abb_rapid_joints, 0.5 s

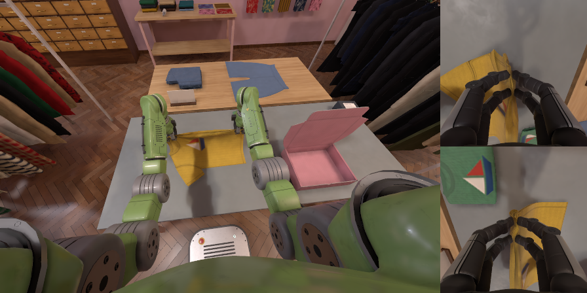R joints -2 8 61 40 138 122 -40, 623 -178 148, 18 0 -98, -98 -1 -18, 1, tips 18 -5 147, 18 12 146, -18 8 146, -18 -8 147. L joints -1 15 38 63 130 134 -48, 621 189 150, 19 0 -98, 98 1 19, 1, tips 19 3 146, 18 -14 146, -18 -10 147, -18 7 147. Torso joints 739. Base. Camera 105 -9 774, 55 -7 -83, -12 -99 0
T_ROB_R: MoveAbsJ [-2.3,8.4,60.5,40.0,137.7,121.8,-40.2], vmax, fine, tool0;
T_ROB_R: g_MoveTo 0.9;
T_ROB_R: Set_thumb [18.2,-4.6,146.6];
T_ROB_R: Set_index [18.4,12.3,146.4];
T_ROB_R: Set_middle [-18.4,8.5,146.5];
T_ROB_R: Set_ring [-18.4,-7.9,147.0];
T_ROB_L: MoveAbsJ [-1.1,15.5,38.3,62.9,130.0,134.0,-48.3], vmax, fine, tool0;
T_ROB_L: g_MoveTo 0.9;
T_ROB_L: Set_thumb [18.7,3.1,146.5];
T_ROB_L: Set_index [18.4,-13.8,146.2];
T_ROB_L: Set_middle [-18.4,-9.8,146.8];
T_ROB_L: Set_ring [-18.4,6.6,146.8];
Set_torso [739.5];
Set_base [0.0,0.0,0.0];

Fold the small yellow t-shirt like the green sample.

T_ROB_R: MoveAbsJ [-2.4,7.7,61.7,41.2,137.3,122.1,-40.4], vmax, fine, tool0;
T_ROB_R: g_MoveTo 0.0;
T_ROB_R: Set_thumb [18.4,30.8,120.0];
T_ROB_R: Set_index [18.4,-36.2,107.9];
T_ROB_R: Set_middle [-18.4,-39.2,106.6];
T_ROB_R: Set_ring [-18.4,39.3,106.0];
T_ROB_L: MoveAbsJ [-0.9,15.1,39.6,63.6,129.6,134.9,-49.0], vmax, fine, tool0;
T_ROB_L: g_MoveTo 0.0;
T_ROB_L: Set_thumb [18.6,-31.9,119.5];
T_ROB_L: Set_index [18.4,34.0,109.5];
T_ROB_L: Set_middle [-18.4,38.8,106.2];
T_ROB_L: Set_ring [-18.4,-40.0,105.4];
Set_base [-0.1,-0.2,0.0];
